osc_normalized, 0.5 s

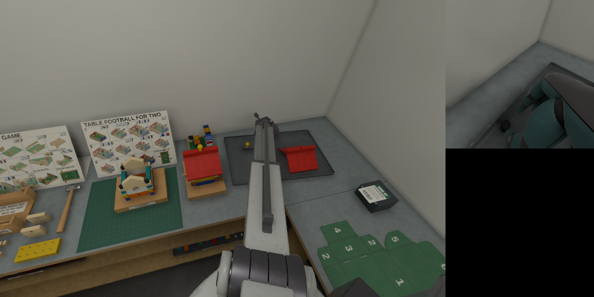R 636 -655 51, 40 -8 -91, -22 -98 -1, 13, tips 15 25 122, 15 70 123, 6 36 86, -9 31 78, -18 32 70. Base. Head -36 46. Camera 19 122 912, 56 -40 -72, -58 -81 0

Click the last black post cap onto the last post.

[0.001, -0.005, -0.036, 0.000, 0.000, 0.000, 0.73, 0.000, 0.000, 0.000, 0.000, 0.000, 0.000, 0.000, 0.000, 0.000, 0.000, 0.000, 0.000, 0.000, 0.000, 0.000, 0.000, 0.000, 0.000, 0.000, 0.000]
